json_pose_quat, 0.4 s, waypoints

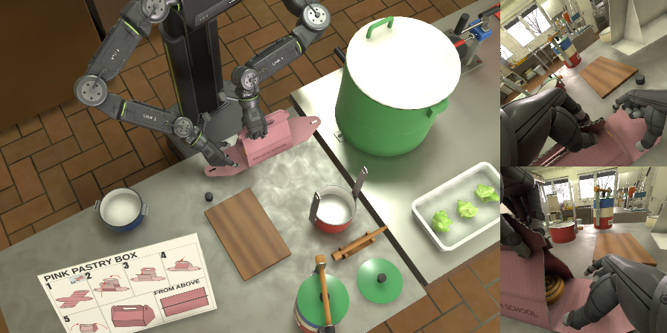R 471 -220 38, 20 68 -71, 97 -26 2, 48, tips 13 -2 104, 13 80 105, 5 37 62, -8 34 55, -18 33 50. L 485 -165 124, -3 -15 -99, -98 20 0, 7, tips 12 -16 104, 17 -35 103, 4 -36 103, -9 -37 100, -23 -63 92. Base. Camera 1170 -662 1628, -36 26 -90, 61 79 -1
{"right": {"position": [0.471, -0.220, 0.038], "rotation": [0.227, -0.731, -0.564, -0.309], "gripper": 0.048, "thumb": [0.013, -0.002, 0.104], "index": [0.013, 0.080, 0.105], "middle": [0.005, 0.037, 0.062], "ring": [-0.008, 0.034, 0.055], "little": [-0.018, 0.033, 0.050]}, "left": {"position": [0.485, -0.165, 0.124], "rotation": [0.061, 0.632, -0.771, 0.050], "gripper": 0.007, "thumb": [0.012, -0.016, 0.104], "index": [0.017, -0.035, 0.103], "middle": [0.004, -0.036, 0.103], "ring": [-0.009, -0.037, 0.100], "little": [-0.023, -0.063, 0.092]}, "base": [0.000, 0.000, 0.000]}

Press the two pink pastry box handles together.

{"right": {"position": [0.475, -0.222, 0.023], "rotation": [0.227, -0.733, -0.563, -0.308], "gripper": 0.047, "thumb": [0.013, -0.002, 0.103], "ring": [-0.008, 0.034, 0.056]}, "left": {"position": [0.486, -0.165, 0.124], "rotation": [0.060, 0.632, -0.771, 0.051], "gripper": 0.037, "thumb": [0.012, -0.007, 0.104], "index": [0.016, -0.063, 0.104], "middle": [0.004, -0.062, 0.105], "ring": [-0.010, -0.062, 0.102], "little": [-0.023, -0.074, 0.092]}}
